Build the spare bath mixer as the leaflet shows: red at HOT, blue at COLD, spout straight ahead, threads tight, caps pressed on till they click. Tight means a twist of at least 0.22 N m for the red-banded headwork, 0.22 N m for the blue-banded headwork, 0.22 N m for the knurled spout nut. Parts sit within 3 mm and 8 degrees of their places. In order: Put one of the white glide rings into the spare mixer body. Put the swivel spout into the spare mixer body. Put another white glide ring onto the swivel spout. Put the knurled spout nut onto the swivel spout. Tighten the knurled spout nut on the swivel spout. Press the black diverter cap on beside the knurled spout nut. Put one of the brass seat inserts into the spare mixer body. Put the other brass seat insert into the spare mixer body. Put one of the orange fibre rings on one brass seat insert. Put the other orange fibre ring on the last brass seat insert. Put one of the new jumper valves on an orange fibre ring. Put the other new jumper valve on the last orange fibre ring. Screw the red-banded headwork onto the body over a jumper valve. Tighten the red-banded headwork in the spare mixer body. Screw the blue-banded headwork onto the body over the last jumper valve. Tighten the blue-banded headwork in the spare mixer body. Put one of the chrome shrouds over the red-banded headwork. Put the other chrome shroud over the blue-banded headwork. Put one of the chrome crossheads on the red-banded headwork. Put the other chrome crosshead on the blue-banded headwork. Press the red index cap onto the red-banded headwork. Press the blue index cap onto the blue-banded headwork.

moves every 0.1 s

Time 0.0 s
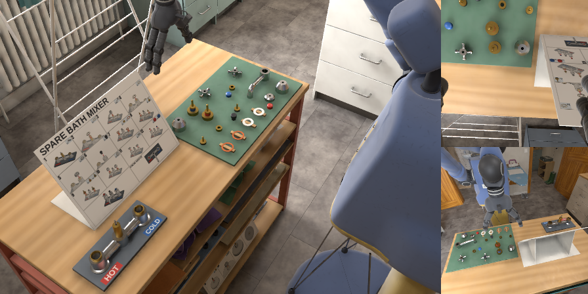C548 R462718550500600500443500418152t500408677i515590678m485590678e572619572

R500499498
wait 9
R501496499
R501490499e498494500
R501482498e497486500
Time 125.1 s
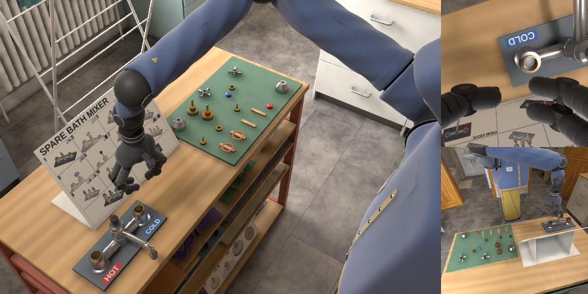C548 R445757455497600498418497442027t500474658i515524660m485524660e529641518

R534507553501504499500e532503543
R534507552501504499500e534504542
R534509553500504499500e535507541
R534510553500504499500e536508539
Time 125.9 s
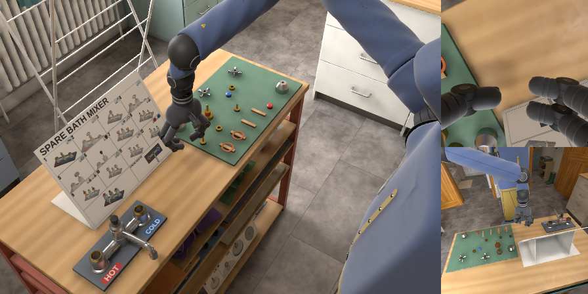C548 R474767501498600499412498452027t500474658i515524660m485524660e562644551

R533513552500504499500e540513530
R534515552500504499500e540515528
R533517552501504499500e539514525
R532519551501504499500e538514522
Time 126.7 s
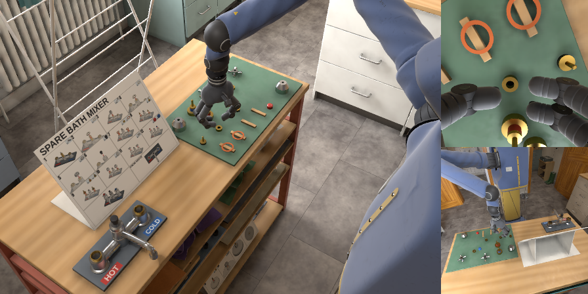C548 R498783538500600499408499460027t500474658i515524660m485524660e593655570

R504510505
hold
hold
hold
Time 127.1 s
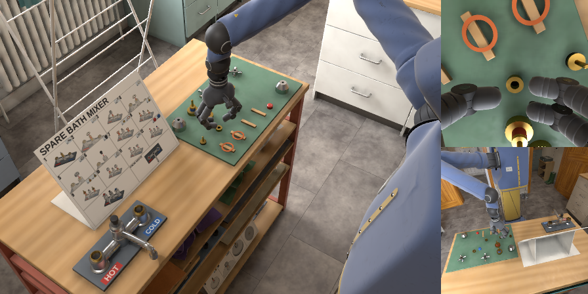C548 R498785539500600500408500460027t500474658i515524660m485524660e593657571

hold
hold
hold
R500498498
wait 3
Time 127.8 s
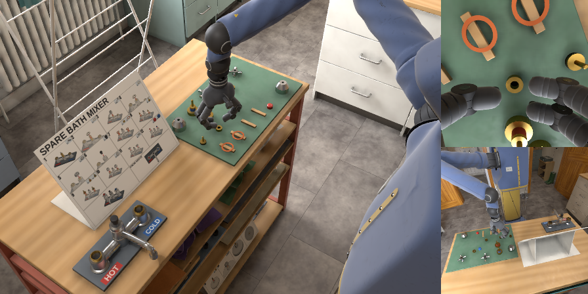C548 R498785539500600500408500460027t500474658i515524660m485524660e593656571

R501506499m500499500
R501513499
R501516499
R500513499
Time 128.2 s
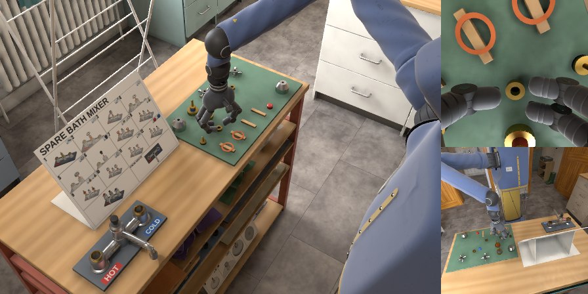C548 R498791539500600500408500460027t500474658i515524660m485523660e592659571

R500507499
hold
hold
hold
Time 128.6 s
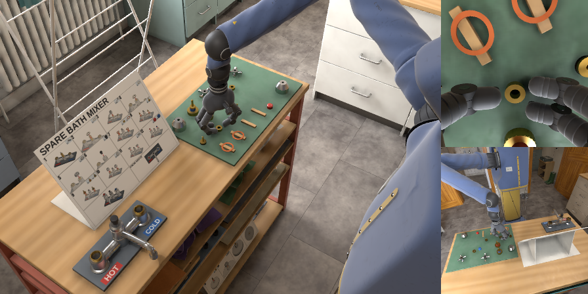C548 R498792539500600500408500460027t500474658i515524660m485523660e592661571

R501499499
hold
R501499499
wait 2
Rt500505501i500495500m500495500
hold
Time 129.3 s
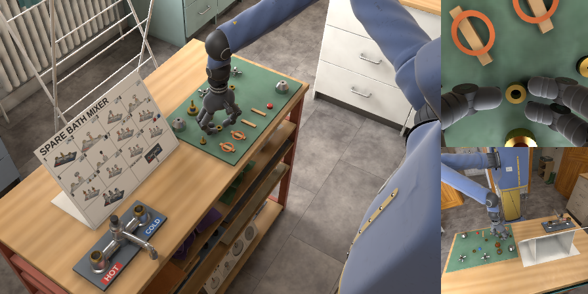C548 R499792540500600500408500460022t500477659i515522660m485521660e592661571

Rt500504500i500495500m500495500
Rt500503500i500495500m500495500
Rt500503500i500495500m500495500
Rt500503500i500495500m500495500
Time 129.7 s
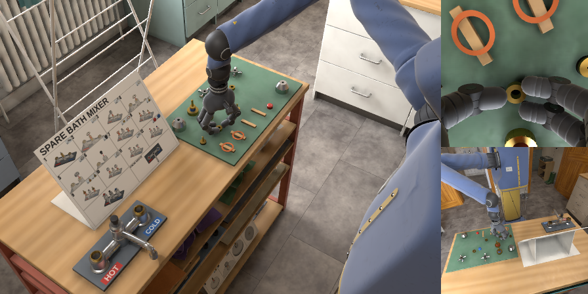C548 R499792540500600500408500460012t500481659i515516660m485515660e592661571

Rt500504500i500495500m500495500
Rt500500499i500499499m500499499
Rt500502498i500498498m500498498
Rt500504496i500497497m500497497
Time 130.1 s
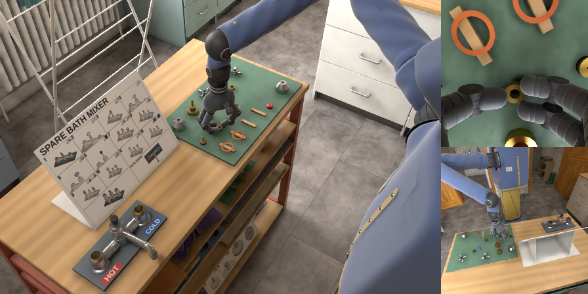C548 R499792540500600500408500460012t500481659i515515660m485515660e592661571

R500492498t500505497i500496498
R500481496m500496498e501491498
R494469487e495484494
R484461473e484480489
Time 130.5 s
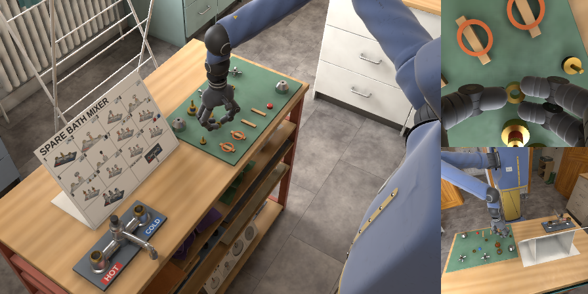C548 R497784536499600500408499460012t500481659i515515660m485515660e592657570

R475461460e470481483
R469466451e462483479
R467472446e458486476
R467474445e457488474
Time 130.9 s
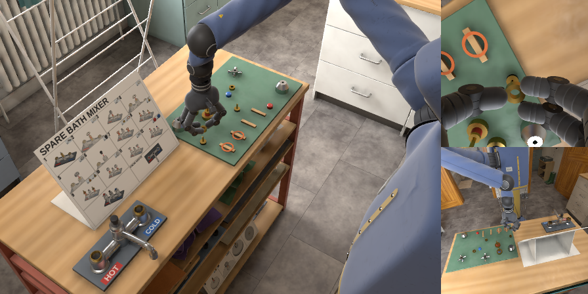C548 R484771516500600500408500460012t500481659i515515660m485515660e578648562

R467476445e456489472
R466478444e456491470
R466481443e456492467
R466483443e456495465
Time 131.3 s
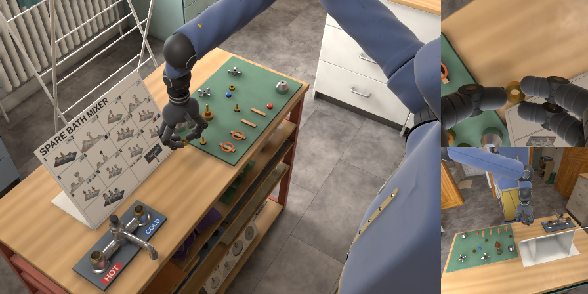C548 R469763493500600500408500460012t500481659i515515660m485515660e559643549

R465483443e457495463
R465485442e458497461
R465486442e459497458
R466488442e461486450
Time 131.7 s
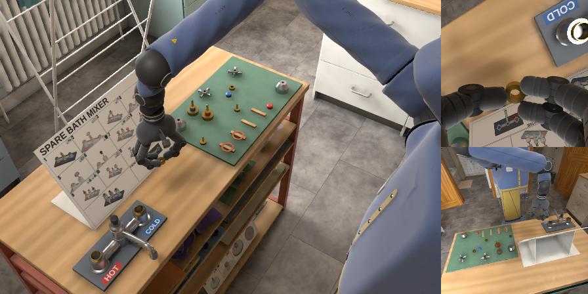C548 R454757470500600500408500460012t500481659i515515660m485515660e541640532

R465488442e463483446
R465490442e464492447
R465493442e465503449
R465495442e466507448
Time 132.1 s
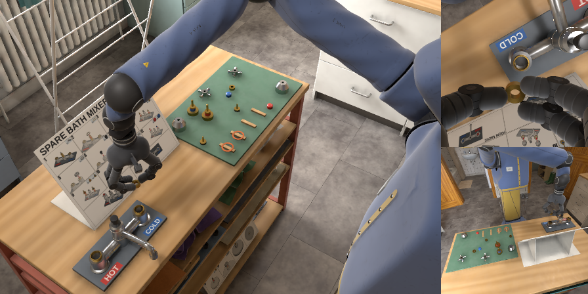C548 R439754446501600500408501460012t500481659i515515660m485515660e526635509

R465499442e467509445
R465502441e468513443
R466508442e469518441
R467515444e471523441
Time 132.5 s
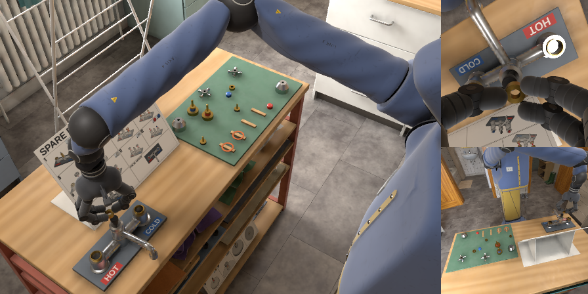C548 R424756422501600500408501460012t500481659i515515660m485515660e512639485

R471526450500500501500e474529446
R476537460e478535456
R485540475e484534473
R494534489e490527488
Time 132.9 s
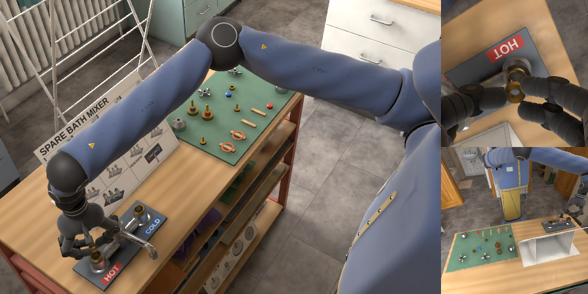C548 R414771407501600500408501460012t500481659i515515660m485515660e503652466

R499521498
hold
R502501501
hold
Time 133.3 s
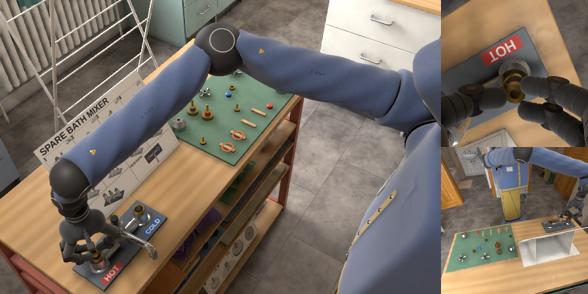C548 R414775407500600500408500460012t500481659i515515660m485515660e502655465

hold
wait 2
R501498501
hold
hold
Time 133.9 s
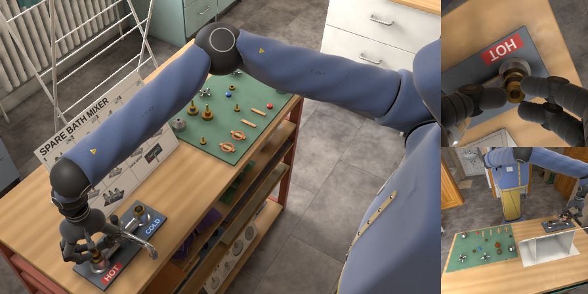C548 R414775407500600500408500460012t500481659i515515660m485515660e502655466

hold
R501500499
R501500499499501500500
R501501499
R501502500
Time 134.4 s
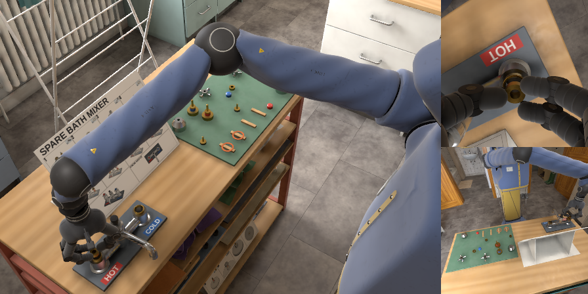C548 R414775407500600499408500461012t500481659i515515660m485515660e502656467

R502504499
R501504499
R501504499
R501503500
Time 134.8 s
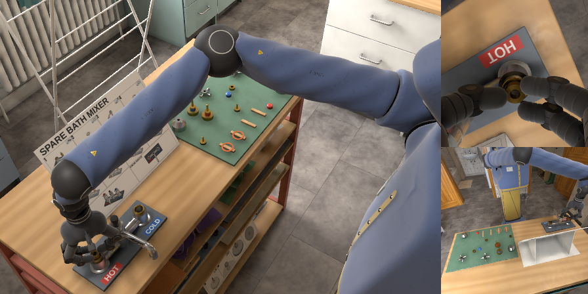C548 R414778407500600499408500461012t500481659i515515660m485515660e501657467

R501502500
hold
hold
Rt500505498i500495497
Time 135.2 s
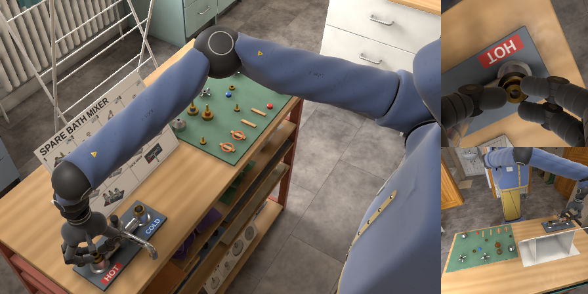C548 R414778407500600499408500461012t500481659i515515660m485515660e501658467

hold
hold
Rt500504498i500496498m500497499
Rt500501500i500499500m500499500
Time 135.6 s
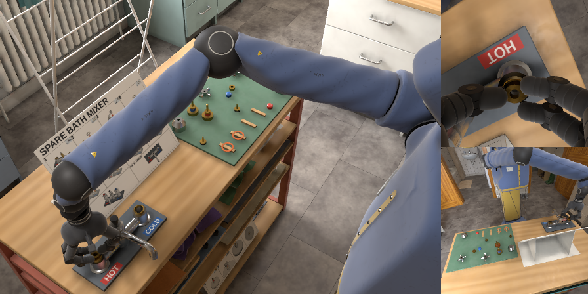C548 R414778407500600499408500461012t500481659i515515660m485514660e501658467

R501498499t500499500i500501500m500501500
Rt500498500i500503500m500503500
R501497500t500496500i500504500m500504500
R502495500t500494500i500508500m500508500
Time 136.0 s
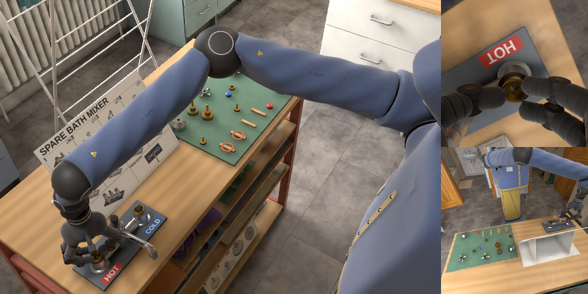C548 R414778407500600499408500461016t500479659i515517660m485517660e501658467

R502486500t500496499
R502474502
R505459509e508475507
R511450519500501500500m500501500e513468518
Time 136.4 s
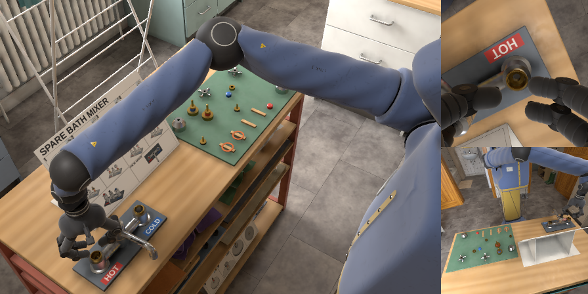C548 R415768409500600499408500461026t500475658i515524660m485523660e503651469

R518451533500504500500e518468533
R524460545500505499500e521474543
R528471553500505499500e524480551
R529480557500506499500e527482552
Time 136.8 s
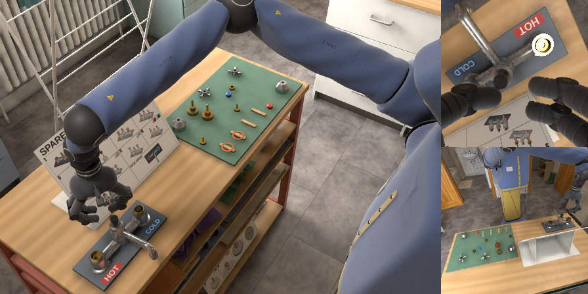C548 R424751426499600499406499466027t500475658i515524660m485523660e513638487

R530487558500506499500e530478547
R531491558500506499500e531480545
R532495559500506499500e531489547
R531499559500506499500e531497548
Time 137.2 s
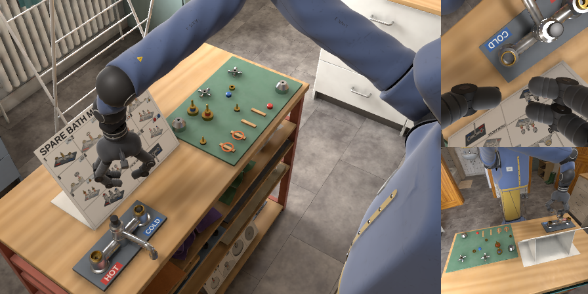C548 R437748451499600499403499475027t500475658i515524660m485523660e527630508

R530501559500506499500e531501546
R531503559501506499500e532502544
R531505558501505499500e532504542
R531506557500505499500e533505540
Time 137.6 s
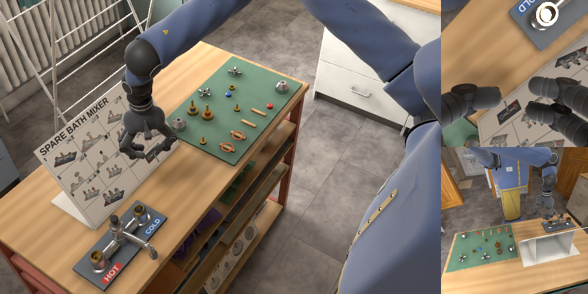C548 R450749476499600499402499482027t500475658i515524660m485523660e542630527

R530507557500506499500e534506538
R530508557501506499500e535508536
R530508557501506499500e535509534
R530509557501506499500e536509533
